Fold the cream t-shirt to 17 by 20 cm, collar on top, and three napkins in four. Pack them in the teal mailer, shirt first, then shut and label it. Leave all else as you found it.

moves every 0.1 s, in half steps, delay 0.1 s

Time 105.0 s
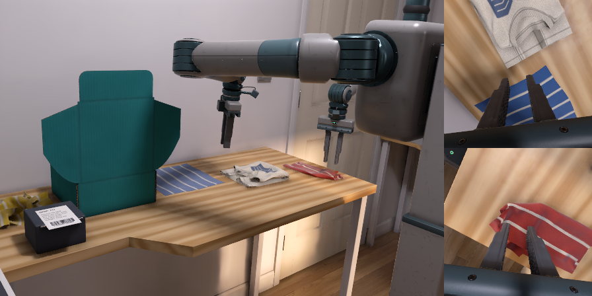C516 R612622649500600500411500545030e673519694 L509607632494600506527507404030e480523552

R480488535502470501500e495474502 L564488478500454496500
R487490525502478501500e494480499 L549490484500466496500
R492494514
hold
L502498496500498500500
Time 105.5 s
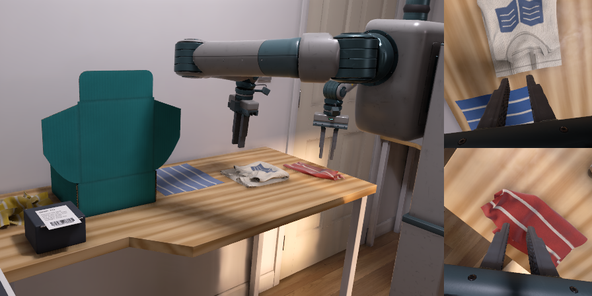C516 R609620655500600500404500528030e673514694 L520605629495600505552507415030e481524553

hold
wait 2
R495496511500490500500 L524496491501486498500
R488492523500480500500 L548494486501470498500
R482490536500472500500 L567492482502458496500
R481490538500470500500 L574490482502454496500
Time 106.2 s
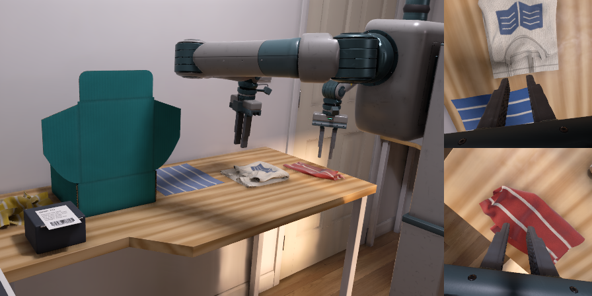C516 R608620657500600500403500523030e673513694 L523605628495600505558507419030e481524554

R478490539500470500500 L575492483502452496500
R479492537500470500500 L576492486502452496500
R478494534500468500500 L575494485502452496500e522506538
R479494532500468500500 L576494488502452496500e522508538
R480496530500470500500 L578496487500452496500
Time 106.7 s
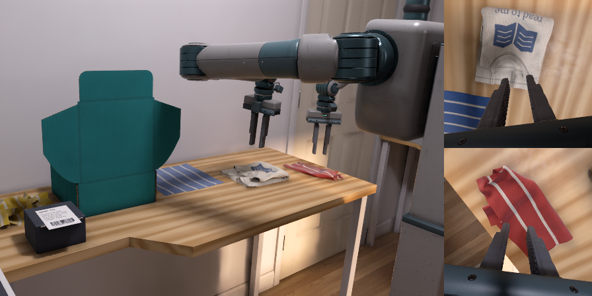C516 R604619665500600500400500502030e672511694 L538604626496600505582506442030e484526560

R480496530500472500500e478488499 L582498488502452496500
R480498530500472500500 L587500491501452498500
R478496530500472500500 L594502491501452498500
R477498531498474499500 L599504494501452498500
R477496531498474499500 L603506495502450496500
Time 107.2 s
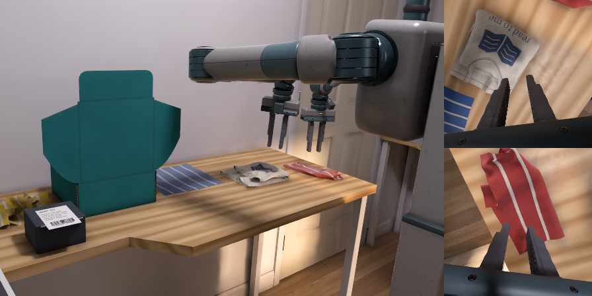C516 R599619671500600499402500481030e669508694 L555604624496600504596505473030e491529569

R477498531498474499500 L606508499502450496500
R478498530498474499500 L607508500502452496500
R479498528498474499500 L608510504503452499500
R480496526499474497500 L607510506503452499500
R483498523499474497500 L603512509503452497500
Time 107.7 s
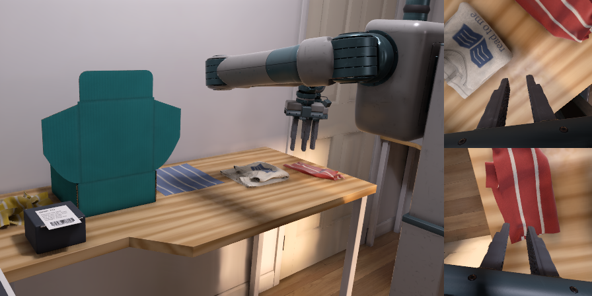C516 R595618678501600497407500464030e666508694 L576606624497600504600503507030e503536583

R484498521498474499500 L600512512502452496500
R486498518498474499500 L595514514502452496500
R487498514498474499500 L590514518503452499500
R489498510500476500500 L593520526503456499500
R490498509500478500500 L602526537503460499500e595528547
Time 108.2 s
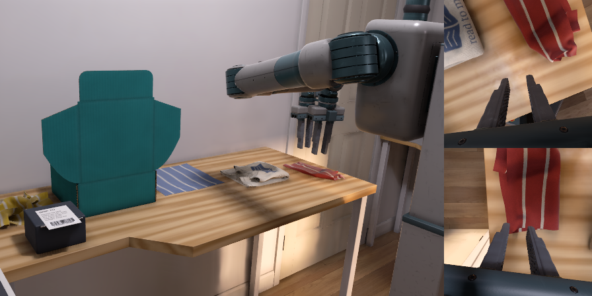C516 R592618682503600496414501449030e663509694 L594608627497600504593502537030e520543594

R492500508500482500500 L609538544501466498500
R493504506500484500500 L611546552503470499500
R495504502500488500500 L593546546503476499500
R496504500500490500500 L570538540503482497500
L540524524503488497500
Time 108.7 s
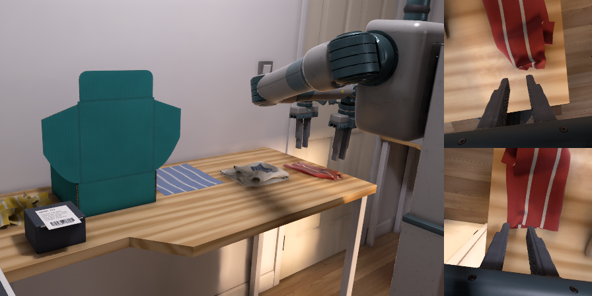C516 R590619685504600496423500436030e661510694 L617616637496600503579501561030e541550603

hold
hold
hold
hold
R503512497501500503496e494502499
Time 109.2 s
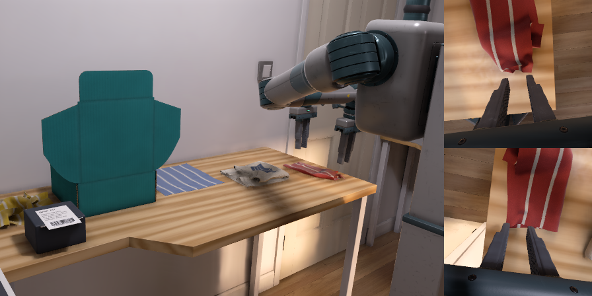C516 R590620685504600496424500435030e661510694 L622620640497600504576500565030e546552604

R504528495503500503500e496512500
R503548493505500504500
R506558492506500505500
R506556492
R503546493505500504500e504544500
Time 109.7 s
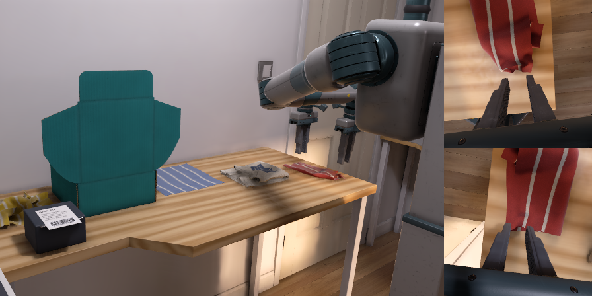C516 R590626684502600498424500435026e660513694 L622619640497600504576500565030e546552604

R502540495e509550500
R502538496e507548499
R502534496
R499524497
R499514497
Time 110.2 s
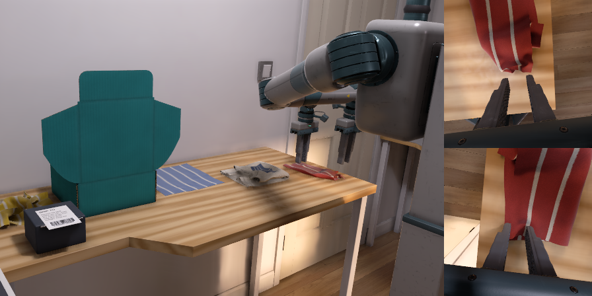C516 R591635684500600500424500435026e661521694 L622620640497600504576500565030e546552604

hold
hold
hold
R501500498500500500496
hold
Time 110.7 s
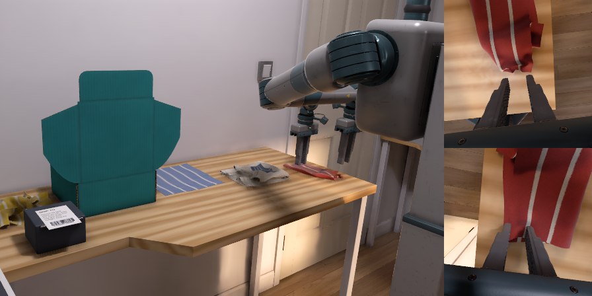C516 R591637684500600500424500435026e661522694 L622620640497600504576500565030e546552604

R500500496
hold
R500500496500500500497
hold
R500500496500500500496
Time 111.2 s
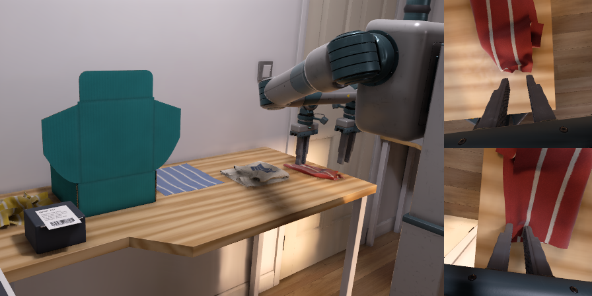C516 R591637684500600500424500435020e661522694 L622620640497600504576500565030e546552604

hold
R498500495500500500497
hold
R498500495500500500497
hold
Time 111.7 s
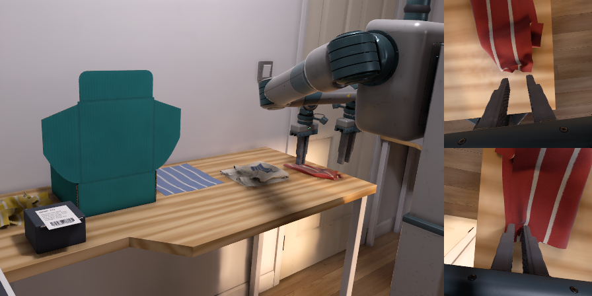C516 R590637683500600500424500434010e661522694 L622620640497600504576500565030e546552604

R498500495500500500495
R498500495500500500495
R498502495
hold
hold
hold
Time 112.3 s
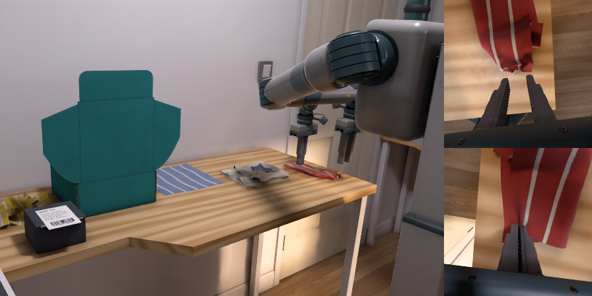C516 R590637683500600500424500434002e660522694 L622620640497600504576500565030e546552604

R499498497497500497500 L503510503498500499496
R501496498494500495500 L506522511496500498500
R500494500491500491500 L508538517495500498500
R501492498487500490500 L506548520495500496500
R499492497489500491500 L504556520495500496500
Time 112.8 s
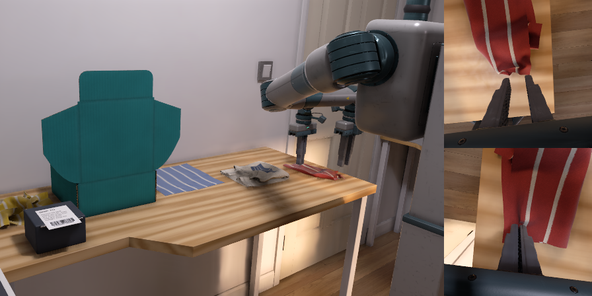C516 R590637683503600496424500434002e659522694 L623624642498600502576500565026e548553604

R500494496491500491500 L502556516
R500494496494500495500 L498550510
L498538505
L497530501
L498526499
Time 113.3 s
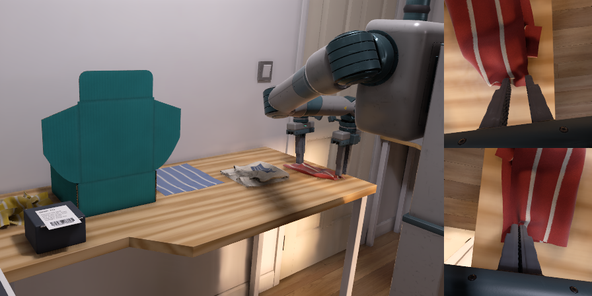C516 R590636683507599491424499434002e657523694 L623634645499600500576501565026e550558603

L500520500
L501516498
hold
hold
hold
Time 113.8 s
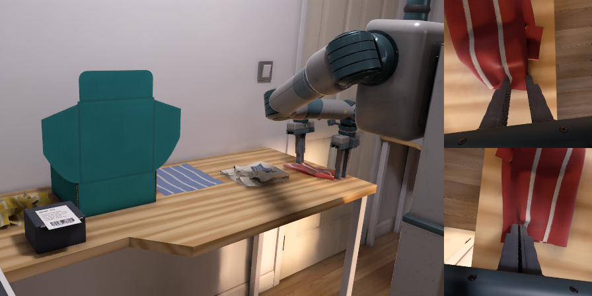C516 R590636683507599491424499435002e657523694 L623637646499600500576500565026e551560602

L500504496499500497496
hold
hold
hold
L500504496500500500497
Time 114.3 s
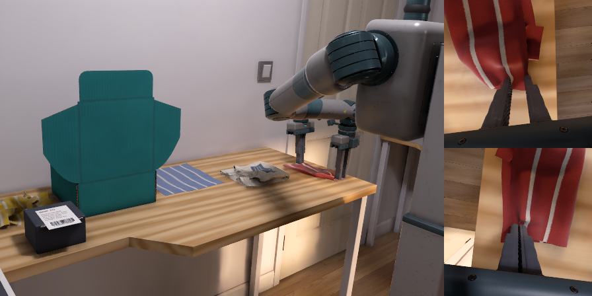C516 R590636683507599491424499435002e657523694 L623637645500600500576500565023e551560602

L498504495
R501498498
hold
L497504497501498498496
hold
hold
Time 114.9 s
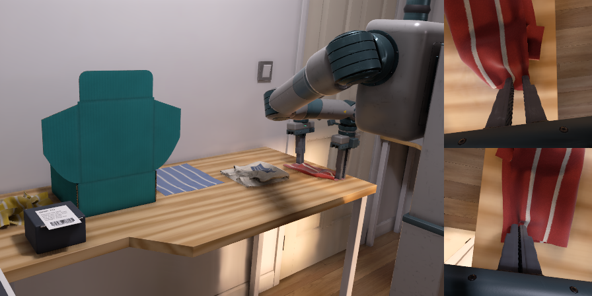C516 R590636683507599491424499435002e657523694 L623637645499600500576501565016e551560602

hold
L500504496500500500497
L498504495
L498504495500500500497
hold
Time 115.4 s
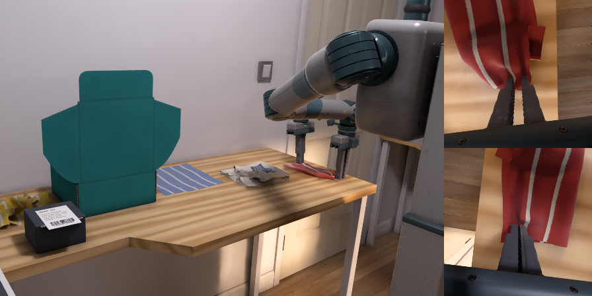C516 R590636683507599491424499435002e657523694 L623637645499600500575501566013e551560602

L498504495501500498495
L498504495501500498495
L498504495
hold
hold
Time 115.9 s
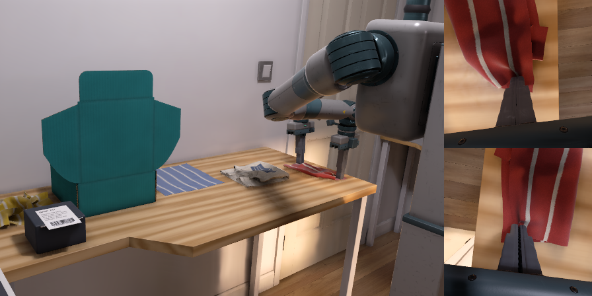C516 R590636683507599491424499435002e657523694 L622637645500600500575500566000e550560602

hold
L498494495
L500486496500500500518
L505476502
L514472508500500500530
L520478513499500502500
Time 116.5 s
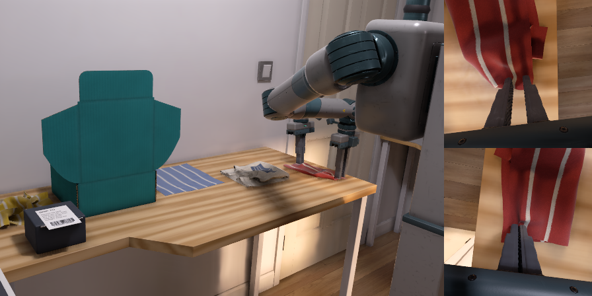C516 R590636683507599491424499435002e657523694 L622635645500600500575500566032e550560602

L522486514
L515492511499500502500
L506496505
hold
hold
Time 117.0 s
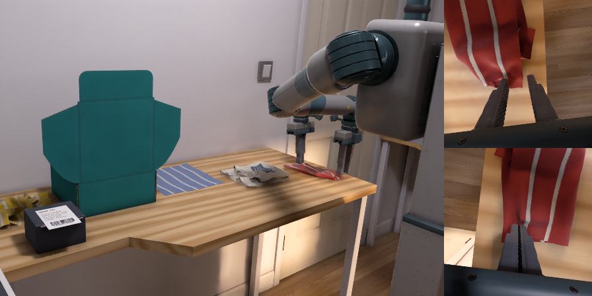C516 R590636683507599491424499435002e657523694 L626633648499600499575501566034e554558604

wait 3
L499500497
hold
hold
L495510496
L494520495
L494528495
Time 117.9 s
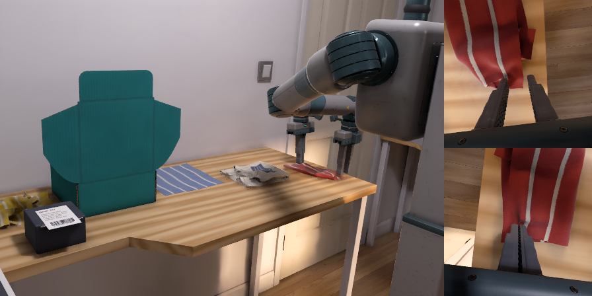C516 R590636683507599491424499435002e657523694 L625634648499600499575501566034e554558604

L495526496
L499518497
hold
hold
hold
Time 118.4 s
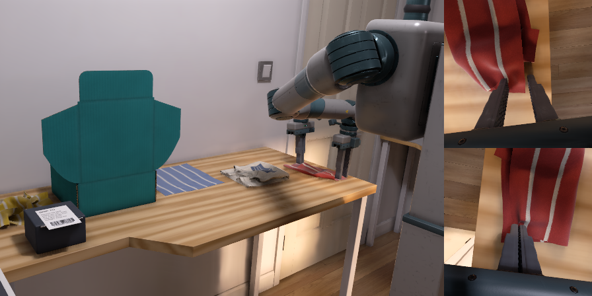C516 R590636683507599491424499435002e657523694 L625637647499600499575502566034e554560603

L498508495500500500497
hold
L498508495501500498496
L498506495501500498490
L498506495501500498496
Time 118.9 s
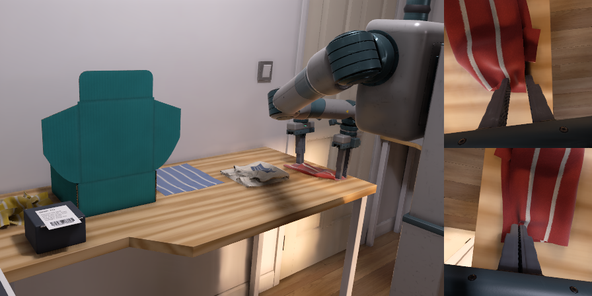C516 R590636683507599491424499435002e657523694 L624637647498600499575503566028e554560603

L498508495501500498497
L496508494
L496508494501500498497
L496508494
L496508494501500498497
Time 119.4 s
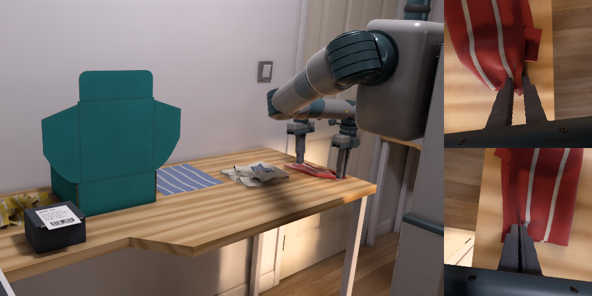C516 R590636683507599491424499435002e657523694 L624637647498600499575502566016e553560603

hold
L496508494501500498497
hold
L496508494501500498495
L495508491498500499495
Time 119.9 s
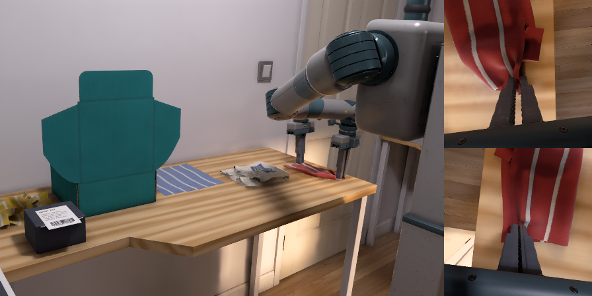C516 R590636683507599491424499435002e657523694 L623637646498600499575502566010e552560603

L493508490
hold
L494508493500500500500
hold
hold
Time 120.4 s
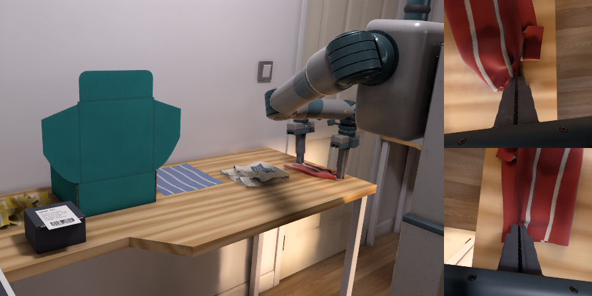C516 R590636683507599491424499435002e657523694 L623637646499600499575502566003e552560602

R499480497502500501500 L497484492502500501500
R496458498504500502500 L496460489505500502500
R491430496505500502500 L496426489509500504500
R486412492506500505500e511446505 L494402489509500504500
R482400486 L488392484506500505500
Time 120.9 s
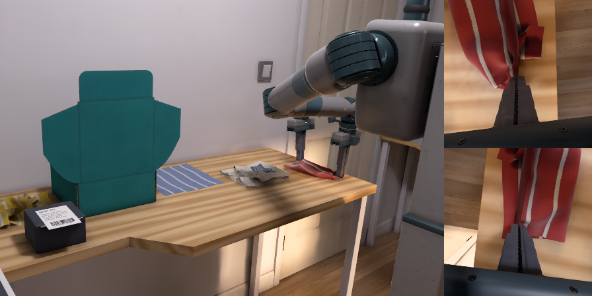C516 R590631683506599492424500435002e658520694 L622633645498600501575501566003e550558603

R478398481 L480390480505500504500
R469398475502500501500 L472394474
R463400470 L464398468
R457400463 L457400463
R454400460e465444491 L454402460e446432498
